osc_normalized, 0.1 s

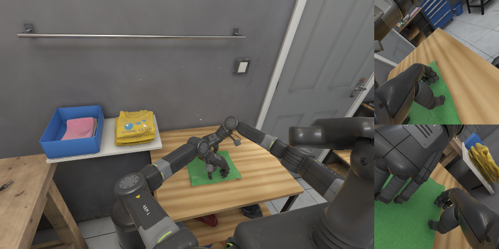R 620 -28 20, 9 2 -100, 0 100 2, 45, tips 15 17 124, 21 77 125, 4 77 125, -13 78 122, -28 79 109. L 479 -28 21, 0 -2 -100, 1 100 -2, 44, tips 15 -17 124, 21 -77 125, 4 -76 125, -13 -77 122, -28 -79 109. Base. Camera -51 294 731, 78 -23 -58, -24 -97 6

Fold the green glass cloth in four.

[0.000, 0.000, 0.000, 0.000, 0.000, 0.000, 0.07, 0.000, 0.000, 0.000, 0.000, 0.000, 0.000, 0.000, 0.000, 0.000, 0.000, 0.000, 0.000, 0.000, 0.000, 0.000, 0.004, 0.002, -0.001, 0.000, 0.000, 0.000, 0.07, 0.000, 0.000, 0.000, 0.000, 0.000, 0.000, 0.000, 0.000, 0.000, 0.000, 0.000, 0.000, 0.000, 0.000, 0.000, 0.000, 0.000, 0.000]
